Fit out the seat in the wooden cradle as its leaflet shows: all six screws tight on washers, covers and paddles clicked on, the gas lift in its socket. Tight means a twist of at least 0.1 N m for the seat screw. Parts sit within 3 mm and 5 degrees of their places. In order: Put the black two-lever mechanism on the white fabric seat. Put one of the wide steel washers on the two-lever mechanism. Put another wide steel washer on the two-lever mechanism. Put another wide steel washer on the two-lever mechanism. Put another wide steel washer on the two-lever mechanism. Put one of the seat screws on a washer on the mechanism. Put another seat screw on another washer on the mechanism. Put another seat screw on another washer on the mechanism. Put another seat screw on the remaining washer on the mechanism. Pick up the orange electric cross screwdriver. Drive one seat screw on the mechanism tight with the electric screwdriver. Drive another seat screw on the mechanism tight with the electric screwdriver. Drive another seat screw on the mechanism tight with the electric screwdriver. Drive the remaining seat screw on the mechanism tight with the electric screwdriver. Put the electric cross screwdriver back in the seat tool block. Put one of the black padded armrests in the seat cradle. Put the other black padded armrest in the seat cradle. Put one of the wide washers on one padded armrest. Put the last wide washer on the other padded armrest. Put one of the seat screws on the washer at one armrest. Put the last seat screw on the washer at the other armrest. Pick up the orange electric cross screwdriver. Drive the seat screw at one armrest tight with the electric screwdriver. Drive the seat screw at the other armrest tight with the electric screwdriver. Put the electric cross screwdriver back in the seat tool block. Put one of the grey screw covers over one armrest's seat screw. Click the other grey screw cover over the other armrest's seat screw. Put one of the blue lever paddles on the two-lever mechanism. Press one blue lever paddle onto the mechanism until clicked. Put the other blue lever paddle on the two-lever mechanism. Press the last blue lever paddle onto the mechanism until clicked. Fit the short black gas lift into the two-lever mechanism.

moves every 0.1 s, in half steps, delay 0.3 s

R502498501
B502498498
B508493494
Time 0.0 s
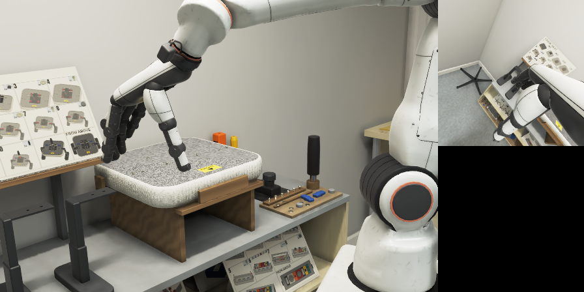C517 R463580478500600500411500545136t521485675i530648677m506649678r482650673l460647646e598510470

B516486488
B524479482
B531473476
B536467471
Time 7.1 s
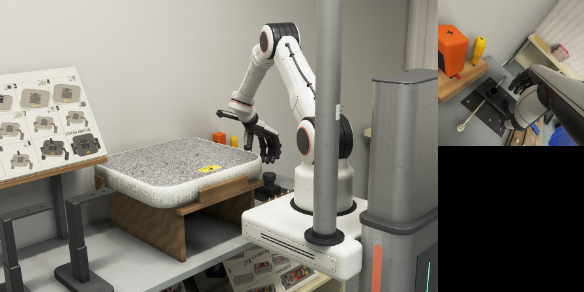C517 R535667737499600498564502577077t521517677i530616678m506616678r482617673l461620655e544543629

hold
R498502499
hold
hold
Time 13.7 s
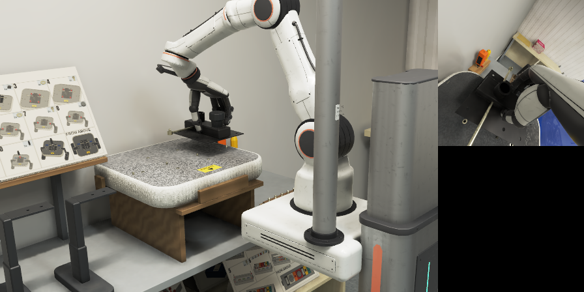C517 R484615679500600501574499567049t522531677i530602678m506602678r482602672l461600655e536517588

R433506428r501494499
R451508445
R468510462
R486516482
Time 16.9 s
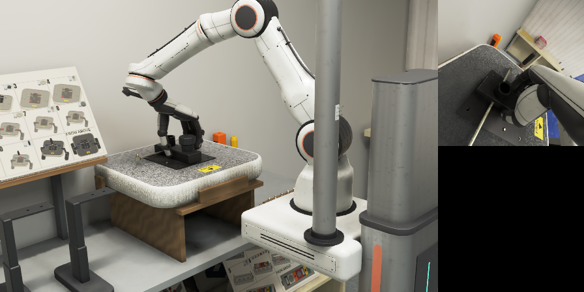C517 R463628658501600498573500568049t522531677i530602678m506602679r483602673l461600655e523522586

R503492500
R503492500
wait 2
R503500500t499520496i499490498m500493498r500497499
Rt499500500i500499500m500499500r500499500
Rt500499500i500501500m500501500r500501500l500501500
Rt500499500i500502500m500502500r500502500l500502500
Rt500499500i500502500m500502500r500503500l500503500
Rt500498500i500503500m500503500r500503500l500504500
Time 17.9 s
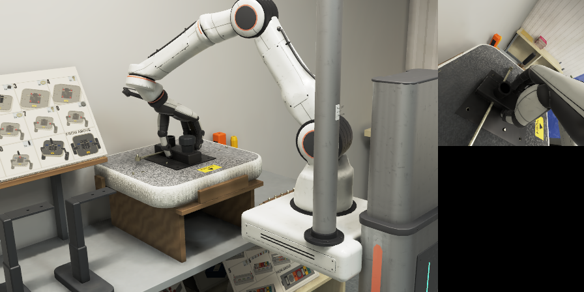C517 R463628658501600499573500568051t521530677i530602678m506602679r483602673l461600655e523522586

Rt500492500i500508500m500507500r500508500l500512500
Rt500491499i500510500m500509499r500509500l500512500
Rt500493500i500506500m500506499l500510500
Rt500498500i500501500
Ri500499500
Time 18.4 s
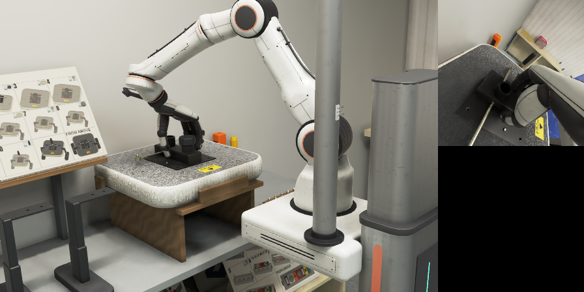C517 R463629658501600498573500568064t521524677i530610678m506609679r483609673l461610655e523522586

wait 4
R503496500
R503490500
R503482500
R504462498
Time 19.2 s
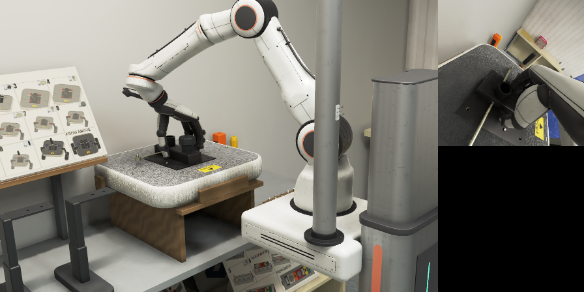C517 R463629658501600498573500568072t521520677i530613678m505613678r483614673l461617655e523522586

R506440495
R509424491
R510422493
R510432493
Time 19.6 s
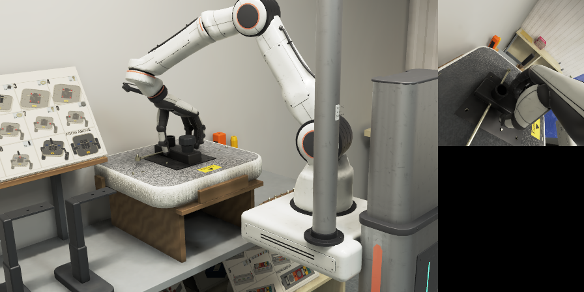C517 R463621657501600499573500568072t521520677i530613678m505613678r483614673l461617655e526520584

R507454493
R505476496
hold
hold
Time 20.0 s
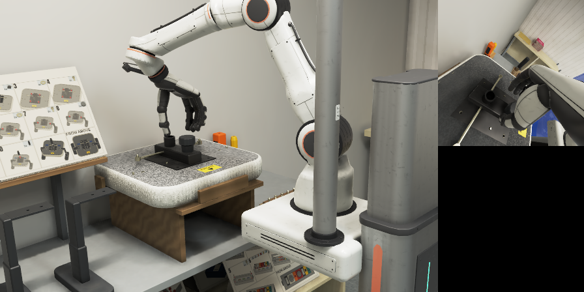C517 R465607656501600499573500568072t521520677i530613678m505613678r483614673l461617655e531517581

hold
R503498500
Rt500499500i500502500m500499500
Rt500492501i498511502m500486496r500491497l500498500
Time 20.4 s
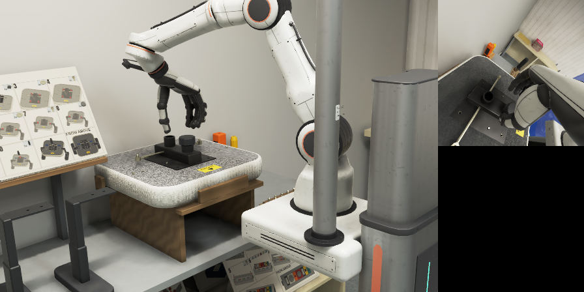C517 R465606656501600498573500568072t521520677i530613678m505613678r483614673l461617655e531517581

Rt500479501i495523501m501459470r500467483l504476497
Rt500471499i493525499m503452443r502445450l508447476
Rt500475498i494522497m503470444r503457437l509443445
Rt500485497i496513497m502489465r503481444l505468438
R503498500500500500500i499506498m500499484r501498471l501493458
Rm500499492
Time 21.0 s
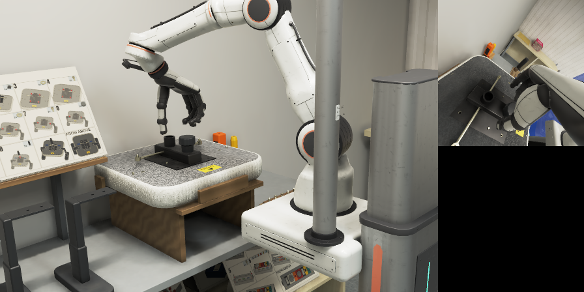C517 R465606656501600498573500568086t521495677i524639679m508565633r484565637l467573641e531517581

Rt500499500m500500495r500500497l500501495
Ri500501500
hold
Rl501500499
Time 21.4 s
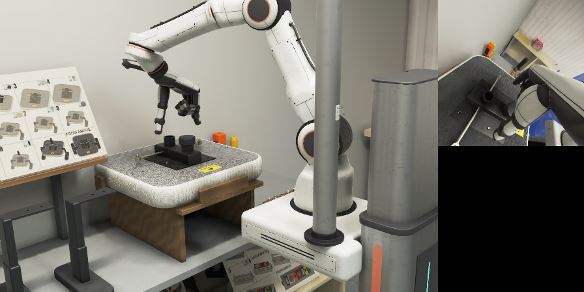C517 R465606655501600498574500568098t521485675i522648676m508562608r486557595l469555587e531517581

hold
hold
R510488503500496500500t500505501i500489502
R523478506499490502500t500510502i500483502
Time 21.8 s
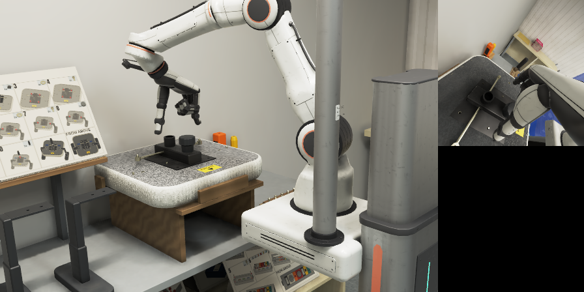C517 R465606656501600498573500568100t521484675i522649676m509562606r486557594l470555585e531517581

R541458512498482503500t500512501i500484501
R554442517498476503500t500513500i500489500
R565428522497470505500t500510500i500489500
R573424525495466504500t500511500i500488500
R577422526496466502500t500512500i500489500
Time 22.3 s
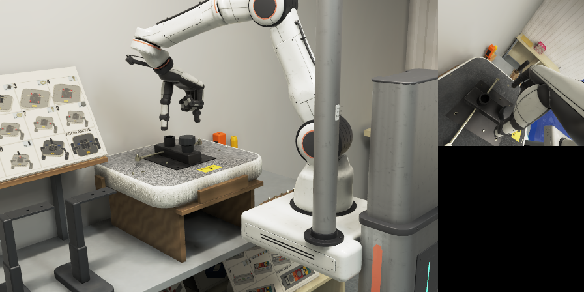C517 R471600658500600497566502575079t522496677i522630678m509562606r486557594l470555585e541513577

R579424527496466502500t500511500i500489494
R581426531498464503500t500510500i500488487
R584434533498464503500t500509498i501488480
R588444535497466500500t500510492i502489485
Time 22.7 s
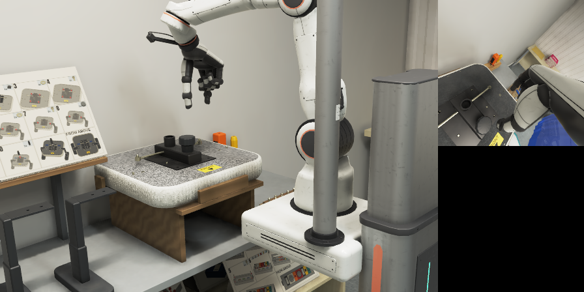C517 R484586662499600494548506588060t521508677i522618678m509562606r486557594l470555585e554509571

R593454539498466499500t500511484i502490492
R597470542500466500500t501508484i502490498
R599488544499466502500t500505489i501489500
R596510544500466500500t501507493i500495500
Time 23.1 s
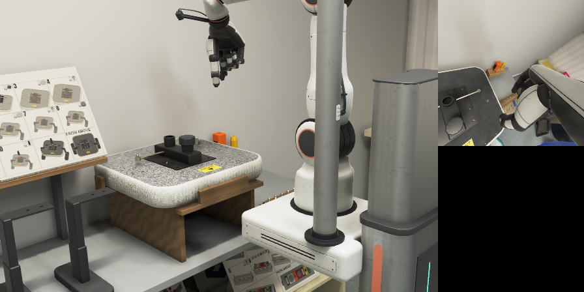C517 R502572670499599490522510597038t522522674i523601658m509562606r486557594l470555585e564508562

R595530543500464500500t502511496i501495500
R587550537500466500500
R580568532500466500500t501507499i500496500
R571582524503466500500t500507500
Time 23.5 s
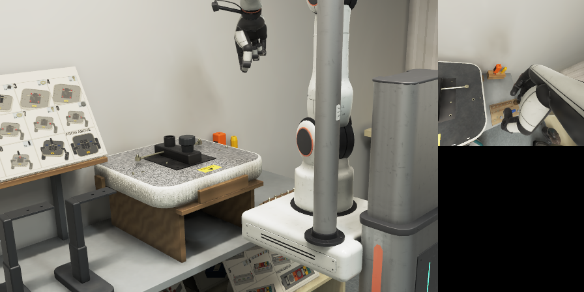C517 R523569679502599488495512599022t522532657i525589657m509561605r486557594l470555585e566508558

R560590516503466500500t500499499i500497499r500500499
R549600508502464501500t501507496i502490495m500501497r500501497l500501497
R539606503502464501500t500502500i500500499m500501500r499500500l501500500
R533606499504466501500t500502500i499500500r500500501l500500501
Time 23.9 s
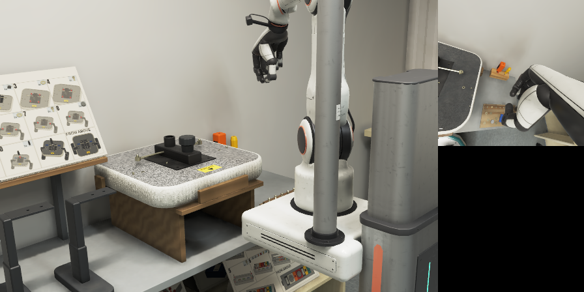C517 R542585688505599489465512593008t524544655i525586657m509561605r486557594l470555585e564508564

R527608493503466502500t501507498i501496498m500500499r500500498l500500499
R523608489503464502500t500501501i500502501m500500501r500500501l500500501
R519610487503464502500r500500501
R516608487502464504500m500500502
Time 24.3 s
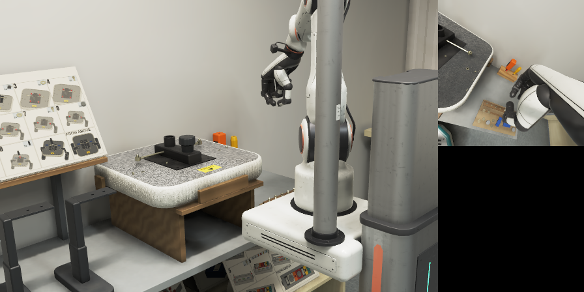C517 R550604689507599492444511582005t524546654i526583655m509562605r486557593l470556584e565509571

R516610484502464504500i499502501
R513608485504464505500
R513608482504464505500
R513608482504466505500
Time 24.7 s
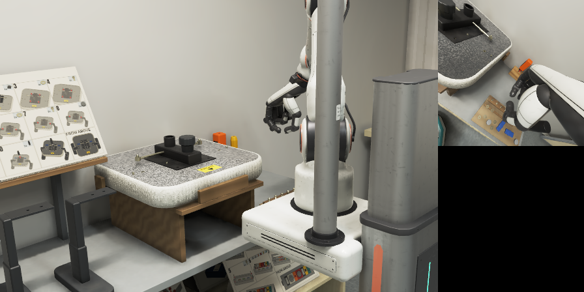C517 R555631687506600495421508561004t525548655i526585656m509562606r486557594l470556585e569512588

R512608484503466507500
R512606484503464507500
R512606484503464507500
R509594484503468507500
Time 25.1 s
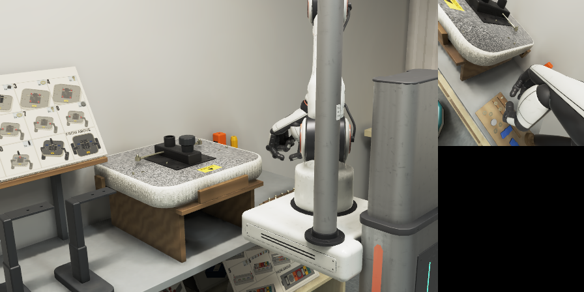C517 R557655684503600499407503538005t525547655i525585657m509562606r486557594l470556585e574521606

R508580486501474506500
R505558489500480503500
R503536492502488501500
R502516494502494501500
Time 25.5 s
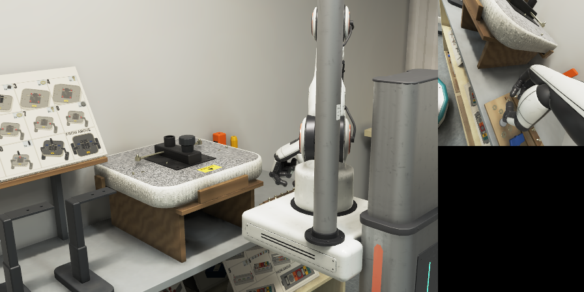C517 R559677681498600500401498513005t525547655i525585657m509562606r486557594l470556585e580534622

hold
hold
hold
hold
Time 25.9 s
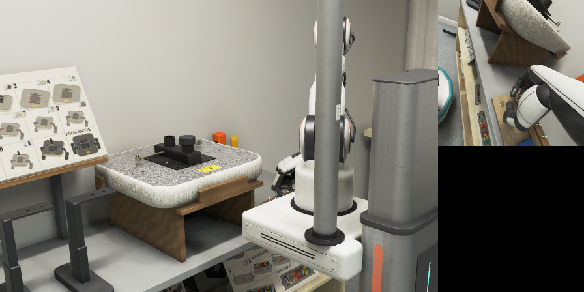C517 R560684680496600500400496505005t525547655i525585657m509562606r486557594l470556585e581538626

hold
R498500499
R497500498
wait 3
R500506497
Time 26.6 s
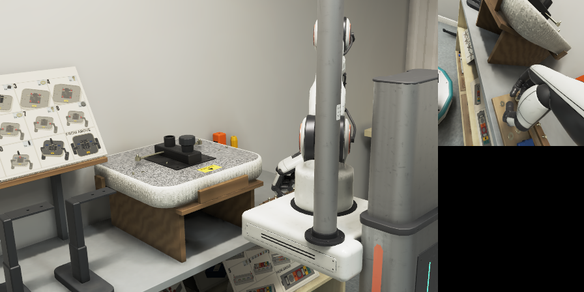C517 R560684680496600500400496505005t525547655i525585657m509562606r486557594l470556585e581538626

R500514497
R500528497
R498540496
R498538496
